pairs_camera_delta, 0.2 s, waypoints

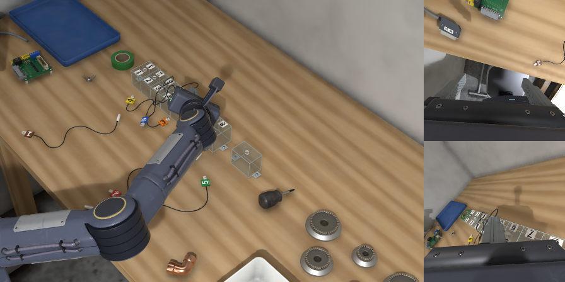R -47 -115 1605, -7 -42 91, 87 41 26, 0. L -572 -185 1599, -2 69 72, 79 46 -41, 110. Camera 1191, 2 -69 -72

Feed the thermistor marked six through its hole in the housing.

R: position x=+1 y=+4 z=+3 grip=+1 | L: position x=+0 y=+0 z=+0 rotation rx=+0.0 ry=+0.0 rz=+0.0
